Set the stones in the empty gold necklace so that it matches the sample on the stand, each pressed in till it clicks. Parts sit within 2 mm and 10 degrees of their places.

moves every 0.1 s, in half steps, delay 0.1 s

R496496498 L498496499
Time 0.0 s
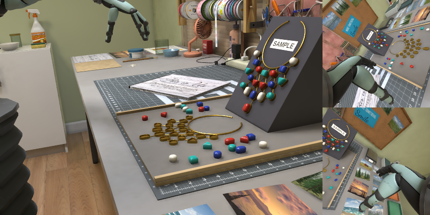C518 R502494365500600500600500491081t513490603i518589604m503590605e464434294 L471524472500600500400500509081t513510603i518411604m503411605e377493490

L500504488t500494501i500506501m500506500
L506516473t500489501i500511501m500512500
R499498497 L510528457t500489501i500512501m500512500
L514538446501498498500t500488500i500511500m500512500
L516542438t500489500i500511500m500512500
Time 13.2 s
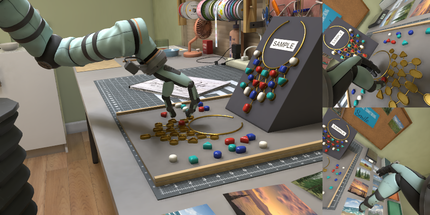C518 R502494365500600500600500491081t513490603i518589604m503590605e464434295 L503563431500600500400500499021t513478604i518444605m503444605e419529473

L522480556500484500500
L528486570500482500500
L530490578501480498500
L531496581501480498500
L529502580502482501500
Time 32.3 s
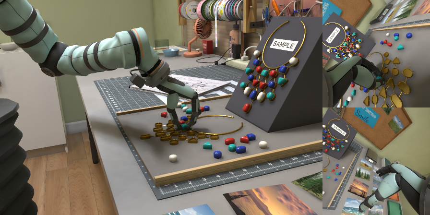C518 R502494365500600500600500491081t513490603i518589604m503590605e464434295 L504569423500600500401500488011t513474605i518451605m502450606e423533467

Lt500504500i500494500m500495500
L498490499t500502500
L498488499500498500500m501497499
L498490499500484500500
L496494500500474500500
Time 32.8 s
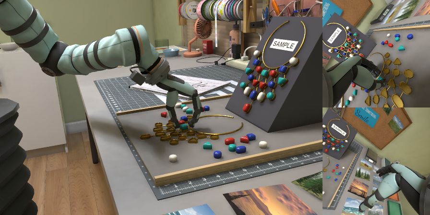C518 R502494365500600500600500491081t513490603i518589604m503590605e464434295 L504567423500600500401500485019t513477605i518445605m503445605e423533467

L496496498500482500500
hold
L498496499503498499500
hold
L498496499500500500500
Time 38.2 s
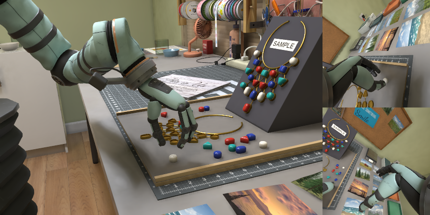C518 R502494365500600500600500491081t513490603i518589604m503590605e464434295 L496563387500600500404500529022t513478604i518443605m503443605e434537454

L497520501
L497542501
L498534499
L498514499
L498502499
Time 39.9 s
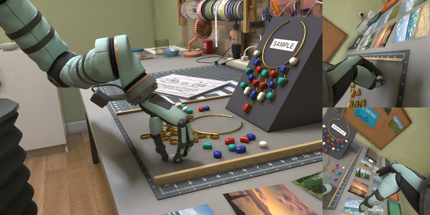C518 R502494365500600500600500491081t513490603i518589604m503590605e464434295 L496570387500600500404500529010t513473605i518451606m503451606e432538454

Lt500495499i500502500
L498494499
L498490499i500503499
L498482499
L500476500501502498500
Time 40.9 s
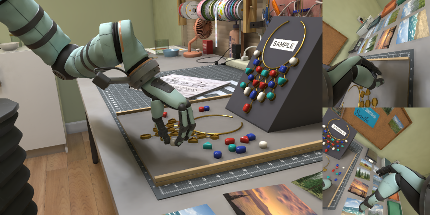C518 R502494365500600500600500491081t513490603i518589604m503590605e464434295 L497563393500600500408500538008t513472604i518451605m503451606e433533462

L519492597500532500500
L520494600499532502500
L521498598500532500500
L521504598501532498500e490446535
L519508597502532501500e495464522
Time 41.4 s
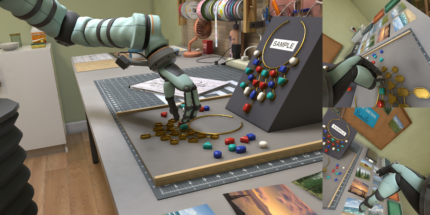C518 R502494365500600500600500491081t513490603i518589604m503590605e464434295 L503562419500600499424500565008t513472604i518451605m503451606e429513482

L517508585502534501500
L512508569501532498500
L509504546501524498500
L503504527500518500500
L500500512
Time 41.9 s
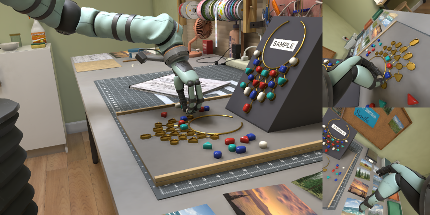C518 R502494365500600500600500491081t513490603i518589604m503590605e464434294 L508565441500600500445500584008t513472604i518451605m503451606e429508485

L499498502
hold
hold
hold
L497500501
L497502501
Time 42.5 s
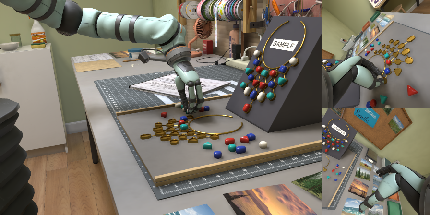C518 R502494365500600500600500491081t513490603i518589604m503590605e464434295 L508566443500600500448500586008t513472604i518451605m503451606e430508484

L496500500
hold
hold
hold
L496500500502502501500
L495502502
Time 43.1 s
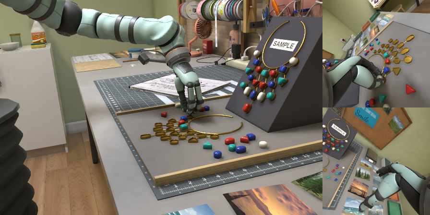C518 R502494365500600500600500491081t513490603i518589604m503590605e464434295 L508567443500600500449500586008t513472604i518451605m503451606e429508484

L495502502
L497504501
L498506499
L498504499
L496502498
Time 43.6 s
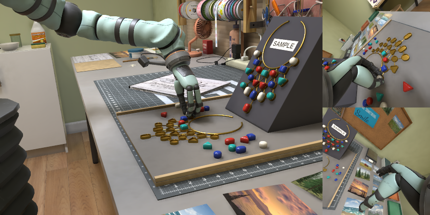C518 R502494365500600500600500491081t513490603i518589604m503590605e464434295 L507569444500600500449500586008t513472604i518451605m503451605e429509484

hold
hold
L498500499t500497499i500501499
Lt500499500i500501500m500501500
L496498498t500501500i500499500m500499500
L496496498t500501500i500499500m500498500
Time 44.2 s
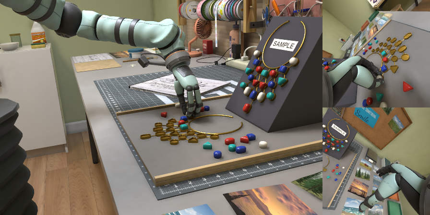C518 R502494365500600500600500491081t513490603i518589604m503590605e464434295 L507569444500600500449500586009t513472604i518450605m503451605e429509484

Lt500502500i500498500m500497500
L499494497t500503500i500497500m500497500
L499490497
L499488497t500501500m500497500
L498490499
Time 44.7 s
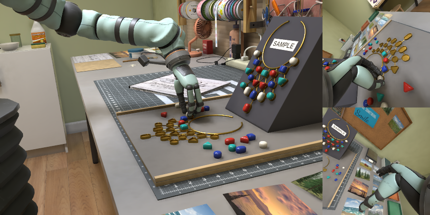C518 R502494365500600500600500491081t513490603i518589604m503590605e464434295 L507568444500600500449500586015t513475604i518447605m503447605e429509484

Li500499500
Lm501500500
hold
L498496499
L498488499
L499480497
L502476496
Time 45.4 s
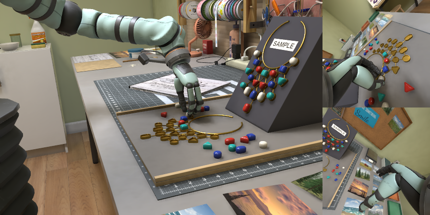C518 R502494365500600500600500491081t513490603i518589604m503590605e464434295 L507567444500600500449500586017t513475604i518446605m504446605e429508484

L505474498
L508480498
L508488498
L504496497
hold
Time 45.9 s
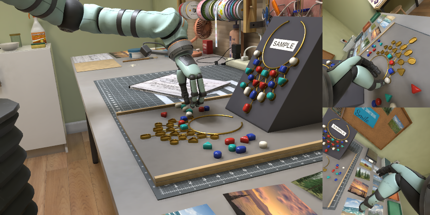C518 R502494365500600500600500491081t513490603i518589604m503590605e464434295 L510562444500600500449500586017t513475604i518446605m504446605e431506485

hold
hold
hold
L489504499
L483514498
L488522498
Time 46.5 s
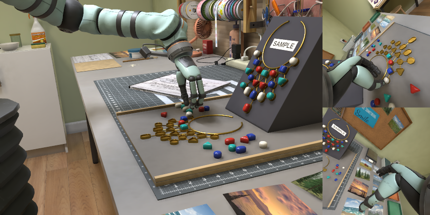C518 R502494365500600500600500491081t513490603i518589604m503590605e464434295 L508564444499600500449499586017t513475604i518446605m504446605e431506485

L496524500
L498518499501500498500
L498510499
hold
hold
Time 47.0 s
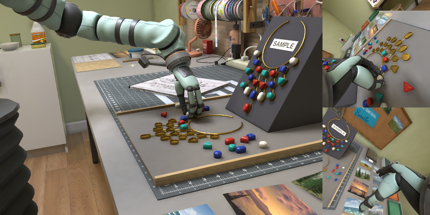C518 R502494365500600500600500491081t513490603i518589604m503590605e464434295 L508569444500600500449500586017t513475604i518446605m504446605e429509484

hold
Lt500495500i500504500m500505500
hold
Lt500495500i500504500m500505500
Lt500495500i500504500m500500499
Lt499500500i500504500m500499499
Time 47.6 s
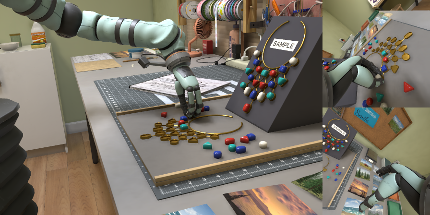C518 R502494365500600500600500491081t513490603i518589604m503590605e464434295 L508569444500600500449500586010t513472605i518450605m504449606e429510484

Li500505500
Li500505500
Li500506500
Lt501494499i499503499
Lt501493498i499503498m500501500
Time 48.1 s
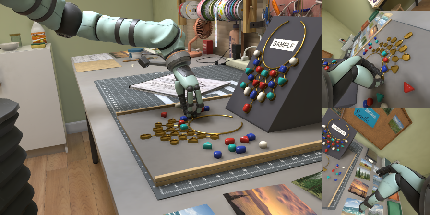C518 R502494365500600500600500491081t513490603i518589604m503590605e464434295 L508569444500600500449500586008t512472605i518454607m504448605e429509484

Lt501492499i499503498m500502500
L498494499t500494499i500503498m500504499
L498492499i500502498m500503499
L498490499t500494498i500500499m500503499
L496490498
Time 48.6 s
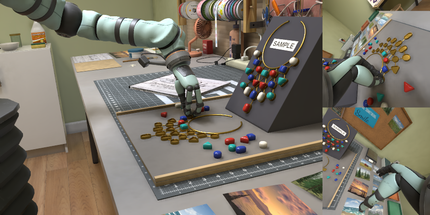C518 R502494365500600500600500491081t513490603i518589604m503590605e464434295 L508568444500600500449500586003t512469605i517459605m503448605e429509484

L497490496t501495498i500497500
Li500497500
Li500498500
Li500498500
L498496499
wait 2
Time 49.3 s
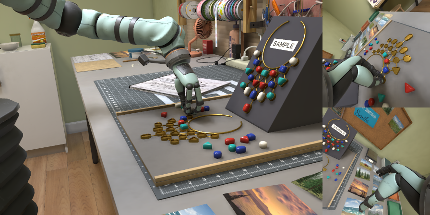C518 R502494365500600500600500491081t513490603i518589604m503590605e464434295 L508567444500600500449500586003t513469604i517459605m503448605e429509484

L498486499
L496478500
L483474498
L465474497
L437482497
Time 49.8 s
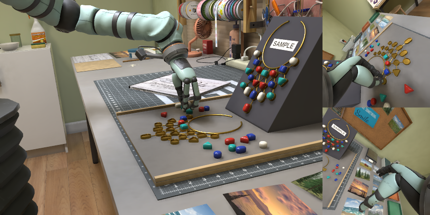C518 R502494365500600500600500491081t513490603i518589604m503590605e464434295 L505563444500600501449500586003t513469604i517459605m503448605e428506486

L415492497
L406506496t501494499i500498500
L412516497i500498500
L436516496i500498500
L460512498i501498500m500504499
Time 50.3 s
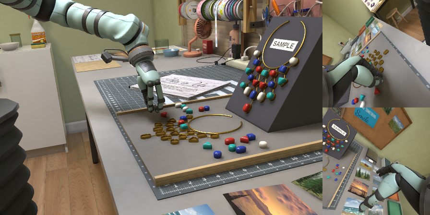C518 R502494365500600500600500491081t513490603i518589604m503590605e464434294 L483565443501600501449500586002t513469605i517459605m503448605e412498492

L480506498
L492502498
L496508498
L499514497
L499512497
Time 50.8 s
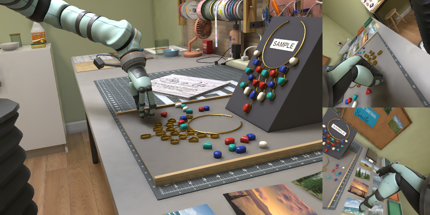C518 R502494365500600500600500491081t513490603i518589604m503590605e464434295 L480568443500600500449500586002t513468605i518459605m503448606e408498493

L498508499
hold
hold
hold
Lt500498499i500499500m500502499
Lt500501500i500499500m500501500
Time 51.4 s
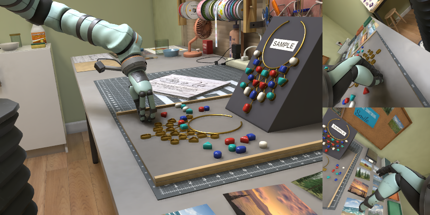C518 R502494365500600500600500491081t513490603i518589604m503590605e464434295 L480570443500600500449500586002t513468605i518459605m503448606e408500492

Lm500499500
Lt500501500i500497501m500498500
Lt500502500i500496501m500497500
L498494499t500503500i500494501m500497500
L498488499t500508500i500484502m500492500
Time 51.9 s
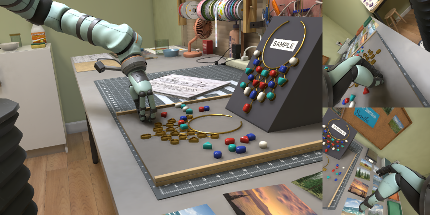C518 R502494365500600500600500491081t513490603i518589604m503590605e464434295 L480570443500600500449500586005t513471605i518459605m503446606e408500492

L498482499t500508499i500486500
L498474499i500484500m500495499
L496470498m501500500
L497474496t500501500i500495499m501503500
L498482499
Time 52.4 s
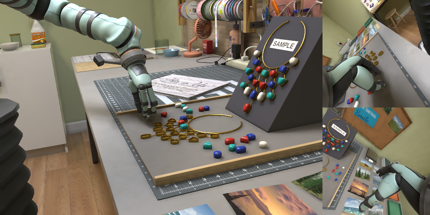C518 R502494365500600500600500491081t513490603i518589604m503590605e464434295 L480565443500600501449500586025t513479604i517443606m503439605e408496493

L498488499m500502500
hold
hold
hold
hold
L511494506
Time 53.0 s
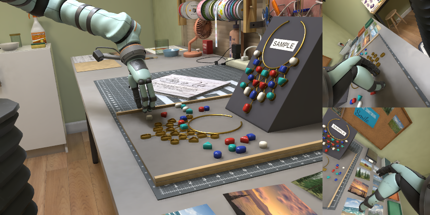C518 R502494365500600500600500491081t513490603i518589604m503590605e464434295 L480563443500600500449500586024t513479604i517442605m504442605e408494494

L522490514500498500500
L520492513
L514494508
L505496503
L500498500
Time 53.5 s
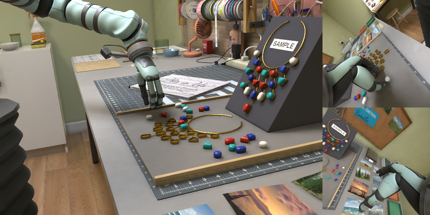C518 R502494365500600500600500491081t513490603i518589604m503590605e464434295 L485562446500600500448500586024t513479604i517442605m504442605e410495493

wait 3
Lt500501500i500499500m500501499
Lt500507502i500491502m500507495
Lt500518501i498480501m501518481
Lt500526500i496473499m501519468
Lt500525498i496478497m501512467
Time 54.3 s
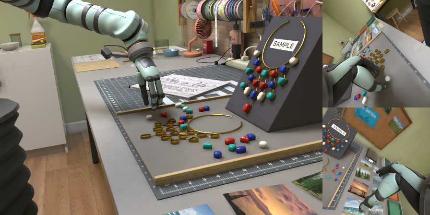C518 R502494365500600500600500491081t513490603i518589604m503590605e464434295 L485562446500600500448500586031t512486606i517433607m504451599e411495493

Li498487497m500503478
Li498495498m501501489
Lm500501495
hold
L498496499498500504500t500491501i500505501m500500498
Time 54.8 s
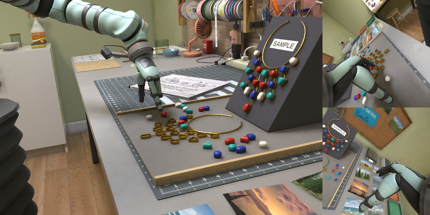C518 R502494365500600500600500491081t513490603i518589604m503590605e464434295 L485562446500600500448500586060t512510603i513412604m505463564e411495493

L498498499495500509500t500485501i500510501
L498498499491500513500t500485501i500512501
L500498500489500517500t500488500i500509499
L500500500490500518500t500488500i500508499
L498500499490500518500t500487500i500510500
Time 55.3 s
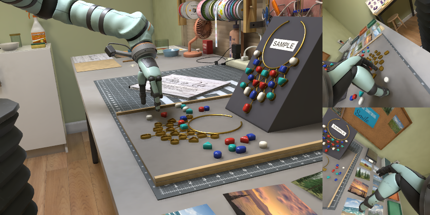C518 R502494365500600500600500491081t513490603i518589604m503590605e464434295 L484562446490599494448500586038t513495605i513425606m505463562e413497492

L498500499488500518500t500488500i500512500
L500500500488500518500t500491500i500512500
L500502500489502519500t500501500i500502500
L498502499489500519500t500497499i500505499m500500498
L498500499489500519500t500497500i500504500m500501500
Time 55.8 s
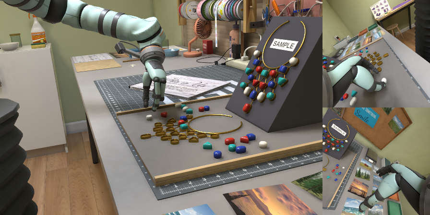C518 R502494365500600500600500491081t513490603i518589604m503590605e464434294 L484563446472595483449500586017t513481605i513439605m505463562e419500491

L498500499489500519500t500497499i500504499
L500502500490500518500t500499500i500501500m500500501
L498502499490500518500t500499500i500501500
L498502499489500519500t500496500i500504500m500499498
L498502499489500519500t500501500i500499500m500500501
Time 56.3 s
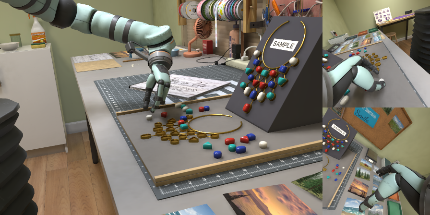C518 R502494365500600500600500491081t513490603i518589604m503590605e464434294 L484564446456586473449500586013t513479604i513442605m505464562e425503488

L498502499488500518500t500496499i500504499m500500499
L500502500489500517500t500501500i500499500m500500501
L498502499491500516500
L498498499493500512500i500499501m500500501
L499498497496500507500e509516487
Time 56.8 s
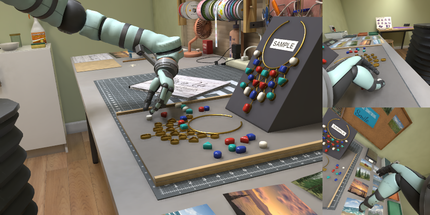C518 R502494365500600500600500491081t513490603i518589604m503590605e464434294 L484566446442573465449501586011t513477604i513444605m505464562e432507484

Le503518490
L496500498
hold
L498496499
hold
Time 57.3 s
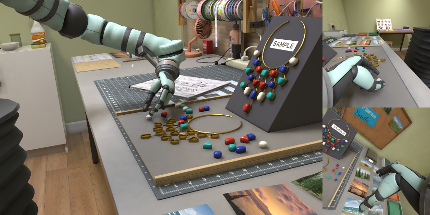C518 R502494365500600500600500491081t513490603i518589604m503590605e464434294 L484566446440571463449500586011t513477604i513443606m505464562e432510482

hold
L499504497
L501512498
L501512498
L499510497
L498506499
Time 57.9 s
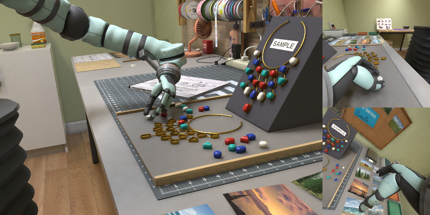C518 R502494365500600500600500491081t513490603i518589604m503590605e464434294 L484569446439571463449500586011t513477604i513443606m505464562e433511481

L498502499
L498500499
hold
hold
Lt500498501i500504500
Lt500496501i500506500
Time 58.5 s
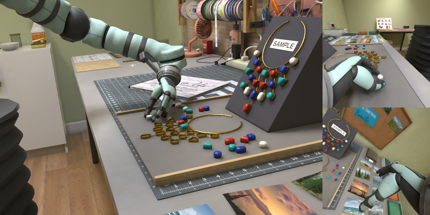C518 R502494365500600500600500491081t513490603i518589604m503590605e464434294 L484570446440571463449500586011t513477604i513443606m505464562e434512480

Lt500495500i500506500
Lt499494500i500506500
Lt499493500i500506500
Lt499498499i500503499
Lt500494498i501506498m500500499
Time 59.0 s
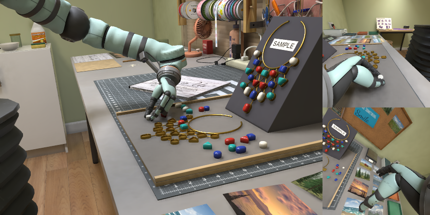C518 R502494365500600500600500491081t513490603i518589604m503590605e464434294 L484570446440571463449500586005t513474606i513450606m505464562e434512480

Lm500500497
L497496496t500492498i501506498
L497490496m500500497
L496482498m500500498
L496480498505500496500m500500498
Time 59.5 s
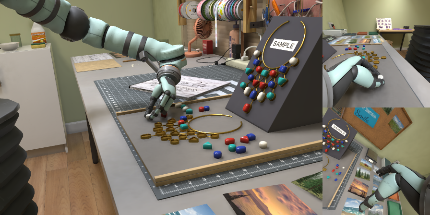C518 R502494365500600500600500491081t513490603i518589604m503590605e464434294 L484569446439571463449500586004t513473605i513450606m505463559e433512481

L496482498509500489500
L495486497511500481500
L495492497514500474500
L495496497516500470500
L493496496516500470500
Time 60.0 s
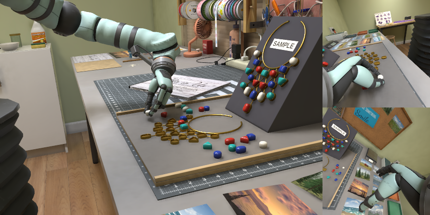C518 R502494365500600500600500491081t513490603i518589604m503590605e464434294 L484567446453583472449500586004t513473605i513450606m505463558e427508485

L493496496518500471500
L495496497518500471500
L493496496515500472500
L493496496515500472500
L493498496516500470500
